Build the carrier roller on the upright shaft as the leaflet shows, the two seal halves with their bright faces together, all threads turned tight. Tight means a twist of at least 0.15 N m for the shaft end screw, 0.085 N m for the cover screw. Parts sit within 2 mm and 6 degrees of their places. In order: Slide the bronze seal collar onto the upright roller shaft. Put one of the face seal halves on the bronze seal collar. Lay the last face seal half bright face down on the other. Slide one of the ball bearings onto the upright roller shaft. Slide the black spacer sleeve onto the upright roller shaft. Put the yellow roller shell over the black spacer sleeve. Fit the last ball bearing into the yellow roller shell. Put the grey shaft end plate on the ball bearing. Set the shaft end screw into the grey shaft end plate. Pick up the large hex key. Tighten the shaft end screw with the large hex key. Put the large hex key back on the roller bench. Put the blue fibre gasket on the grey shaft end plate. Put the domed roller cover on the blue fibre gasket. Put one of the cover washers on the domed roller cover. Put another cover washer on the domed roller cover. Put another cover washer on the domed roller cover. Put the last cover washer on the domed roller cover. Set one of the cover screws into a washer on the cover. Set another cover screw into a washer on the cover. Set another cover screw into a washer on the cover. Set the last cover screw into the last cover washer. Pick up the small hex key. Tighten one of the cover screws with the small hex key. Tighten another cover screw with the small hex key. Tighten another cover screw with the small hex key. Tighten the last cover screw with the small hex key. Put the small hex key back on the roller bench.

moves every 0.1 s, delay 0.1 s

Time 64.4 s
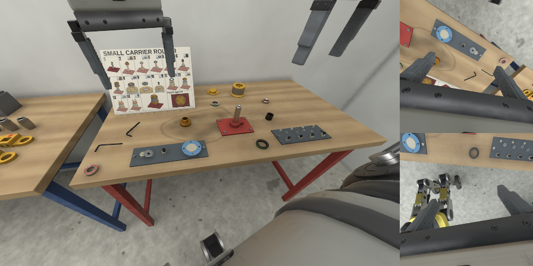C543 R562515327500600500589500546110e606476272 L474523318500600500411500454110e429481264

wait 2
R501501500500500501500
R503502500500501502500
R504503499500501503500
R505504499500502504500
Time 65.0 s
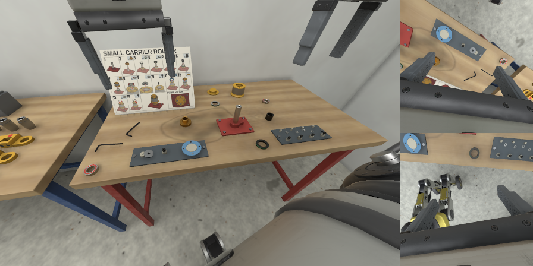C543 R563516327497600500589502545110e608478272 L474523318500600500411500454110e429481264

R506505499499502505500
R507506499499502506500
R508508499499502507500
R507510499499502508500
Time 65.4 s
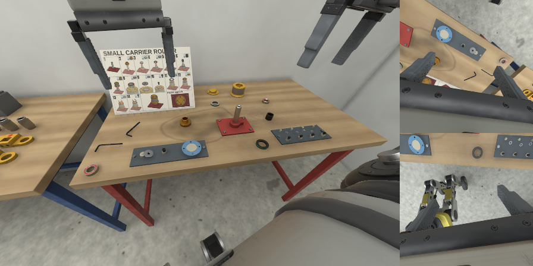C543 R566518326488599499590511542110e613483270 L474523318500600500411500454110e429481264

R505512499499502509500
R503513499498501509500e514524499
R501514498498500510500e514527502
R498516499497499511500e513529504
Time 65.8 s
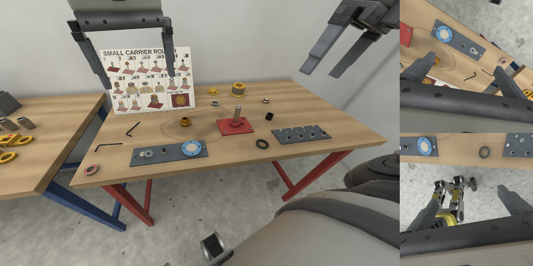C544 R567524326474597497588525540110e619494270 L474523318500600500411500454110e429481264

R495517500497498511500e511529507
R490517500497497511500e510532510
R486516500498496510500e508532512
R482515500498494510500e505532516
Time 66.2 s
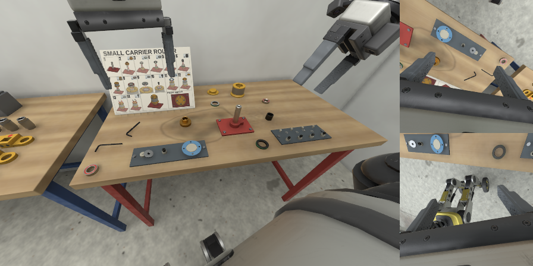C543 R563531326459591492581541543110e623507274 L474523318500600500411500454110e429481264

R479513500497493509500e502530520
R475511500497492508500e499527523
R473510499497492507500e496524525
R471508499497492505500e494519526
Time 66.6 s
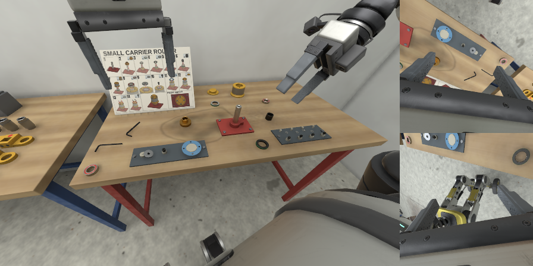C543 R553536325449584483570552549110e623519284 L474523318500600500411500454110e429481264

R471506498498493503500e491513528
R471504498498494501500e489509528
R471502498498494499500
R472501497498495497500
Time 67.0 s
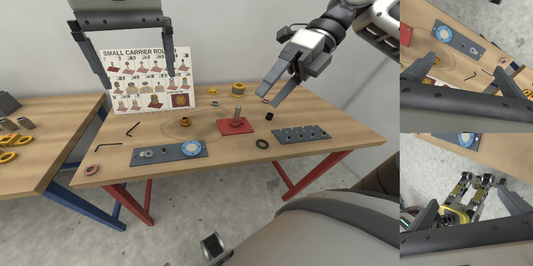C543 R540538325450583475564555554110e617523296 L474523318500600500411500454110e429481264

R475500496498496495500e484495526 Le500500501
R477500496500497493500e484489522
R477498497501498491500e481481523
R479498497502499490500e481480521
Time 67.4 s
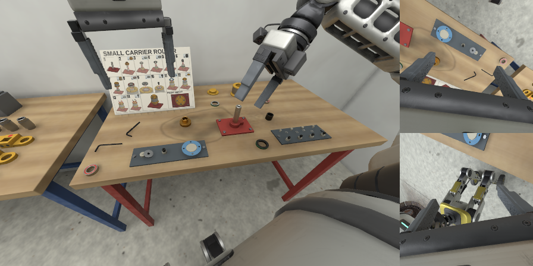C543 R530538323459587472566549557110e610519307 L474523318500600500411500454110e429481264

R485498498503500490500e484479515
R489498498504501489500e485478512
R491497499505502489500e487476508
R493497500505503490500e487475505
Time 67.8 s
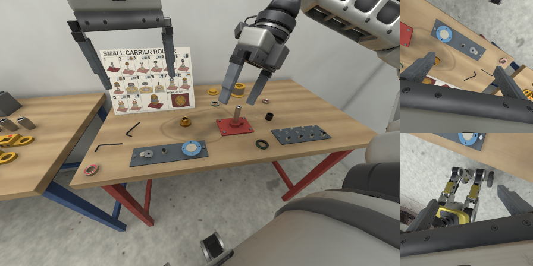C543 R525537322474594477574535558110e603510312 L474523318500600500411500454110e429481264

R496497502506504490500e489475502
R499497503506505490500e490475499
R501496503506505491500e491477497
R502496503506505492500e492479496
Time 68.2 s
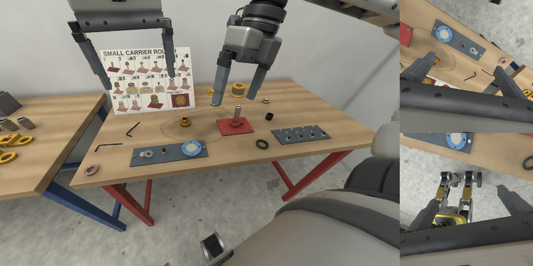C543 R524536323487598487581518555110e599499312 L474523318500600500411500454110e429481264

R502496503506505493500e493481495
R503496503505505494500e494483495
R504496503505505494500e495485495
R504496503504504495500e496487495
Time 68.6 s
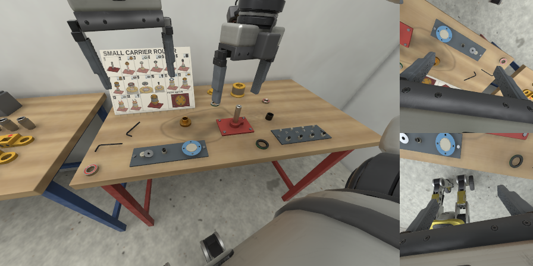C543 R525534325496600496587506550110e596492310 L474523318500600500411500454110e429481264

R503497503503503496500e497490495
R502498502502503498500
R501499501502502499500
hold
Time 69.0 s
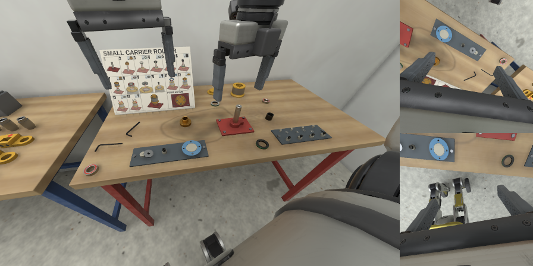C543 R526533325499600500589501546110e596489308 L474523318500600500411500454110e429481264

hold
R494508508500500499496e494503508
R488517517500500499487e488505514
R481527526500499500500e481503517
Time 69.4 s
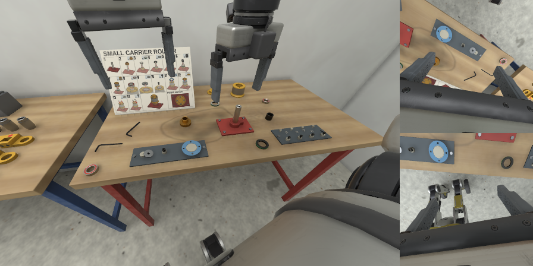C543 R524536329501600500589499546097e593490311 L474523318500600500411500454110e429481264

R476533531500499501492
R473537534500499500500
R472538536500499500491
R472538537
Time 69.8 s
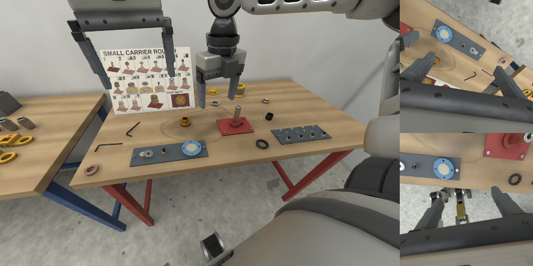C543 R513551343501600499588500547080e580492320 L474523318500600500411500454110e429481264

R472538537501499501492e463509519
R472538537
R472538536500499500491
R472538536500499500500
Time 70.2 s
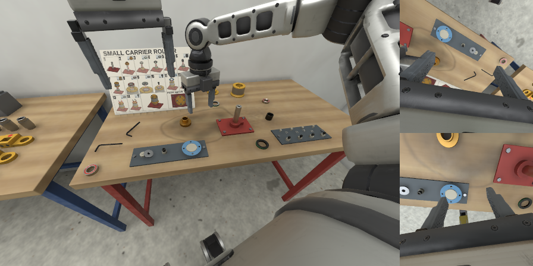C543 R501568358501600499588500548063e564498328 L474523318500600500411500454110e429481264

R472538537501499500492
R473536536
R475533533501499501497e458528506
R481526525
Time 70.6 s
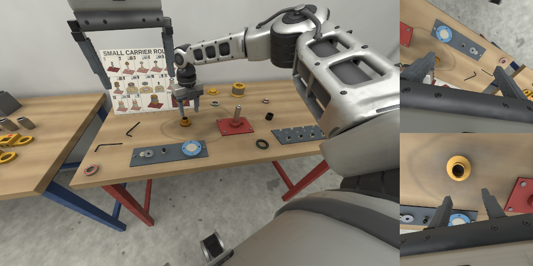C544 R489583373501600499587500549052e545510333 L474523318500600500411500454110e429481264

R487517517
R493508509
hold
R499500501
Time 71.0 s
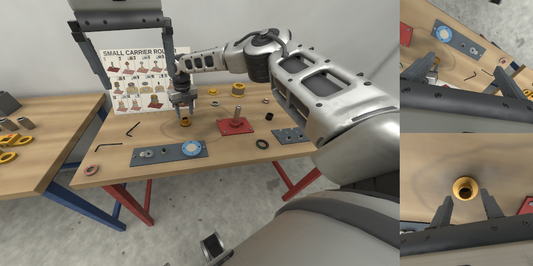C543 R486588377501600500587500550052e539516333 L474523318500600500411500454110e429481264

hold
hold
R500509499
R500517499
R500520499
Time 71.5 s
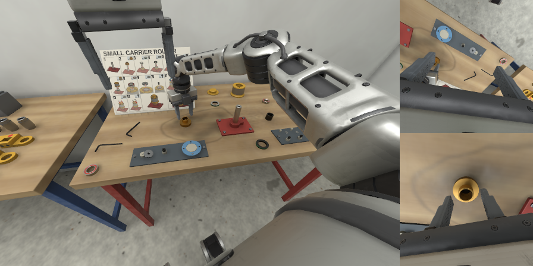C543 R485592377500600500587500550052e538518333 L474523318500600500411500454110e429481264

R499516499
R499509499
R500503500
hold
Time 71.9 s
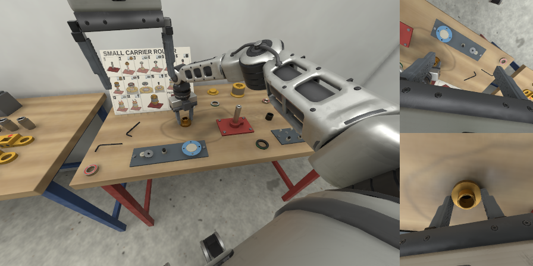C543 R485596377500600500587500550052e538520333 L474523318500600500411500454110e429481264

R501500500500500500460
R500500500500500500460
R500499500500500500469
hold
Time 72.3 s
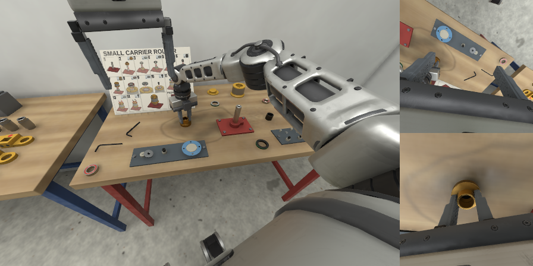C544 R485596377500600500587500550030e538520333 L474523318500600500411500454110e429481264

R500499500
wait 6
R500492500
R502485501
R513480501
R526479501e526481501
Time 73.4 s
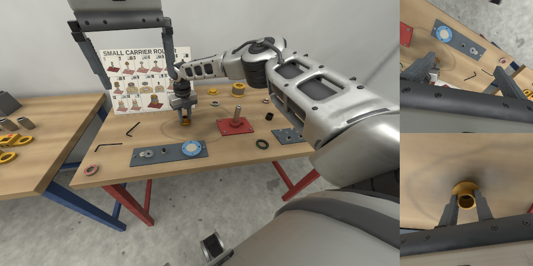C544 R486592377500600500587500550030e541517333 L474523318500600500411500454110e429481264

R539474502e538477499
R546471501
R549470501e547487496
R549470502
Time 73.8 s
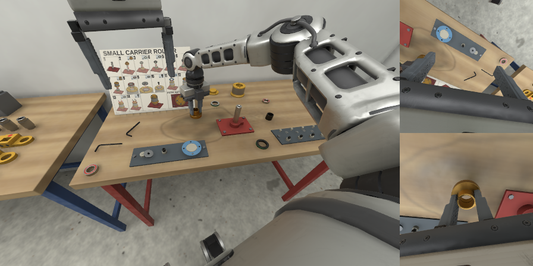C544 R503581378500600500587500550030e559509332 L474523318500600500411500454110e429481264

R550470502
R550472502
R549476502
R546480502
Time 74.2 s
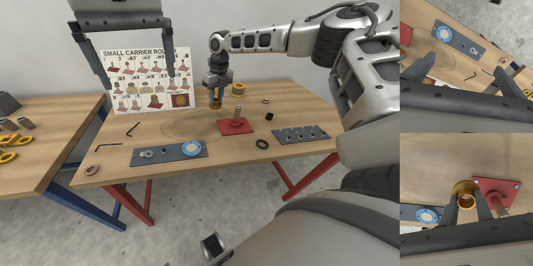C543 R525570379500600500587500550030e577506328 L474523318500600500411500454110e429481264

R536486501
R524492500
R512496500e506497496
hold
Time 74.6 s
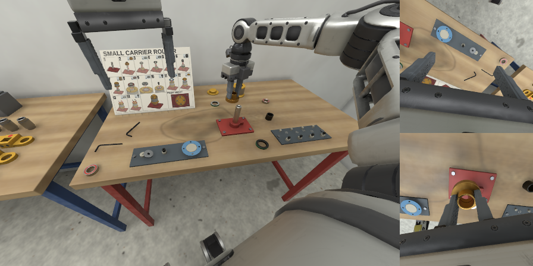C544 R539565380500600500587500550030e585506324 L474523318500600500411500454110e429481264

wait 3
R500499500
hold
R500500500
hold
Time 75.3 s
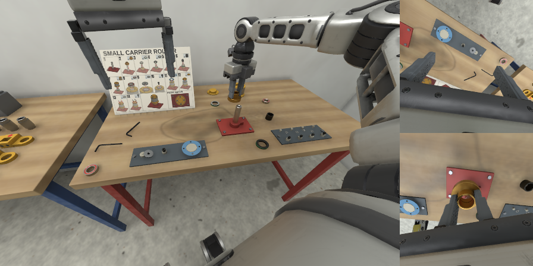C544 R539564380500600500587500550030e585506324 L474523318500600500411500454110e429481264

hold
hold
R504500493
R508502486
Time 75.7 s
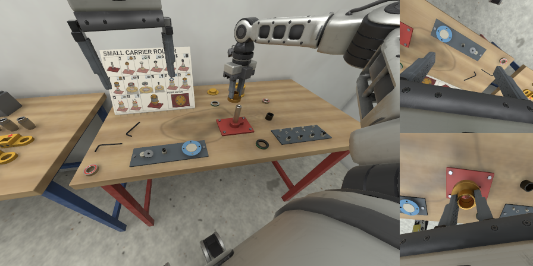C544 R539565379500600500587500550030e586506324 L474523318500600500411500454110e429481264

R510504482
R509505483e518510492
R506506489
R503508495
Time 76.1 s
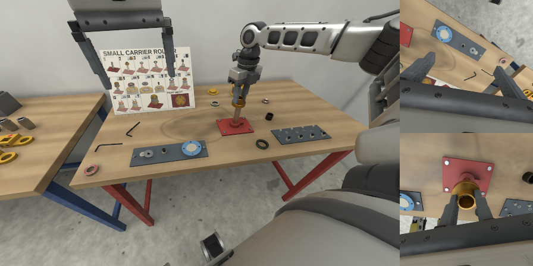C543 R543568372500600500587500550030e593509320 L474523318500600500411500454110e429481264

hold
hold
R500499500
hold
R500501500
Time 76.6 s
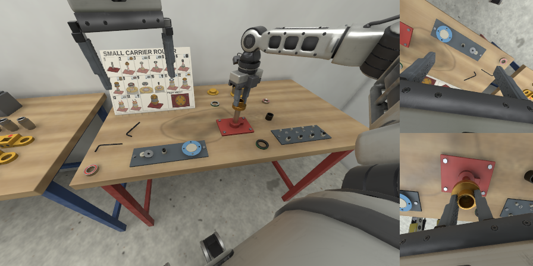C544 R543569372500600500587500550030e593510320 L474523318500600500411500454110e429481264

R500509500
R500519500
R500527500
R500530500
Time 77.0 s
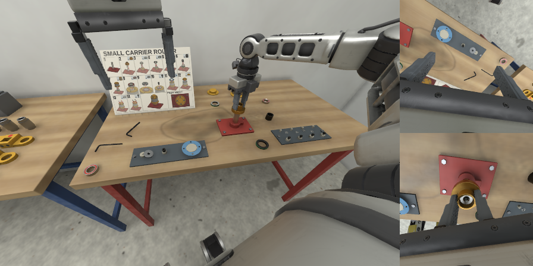C544 R543577372500600500587500550030e593512321 L474523318500600500411500454110e429481264

R500529499
R500525499
R500518500
R500511500
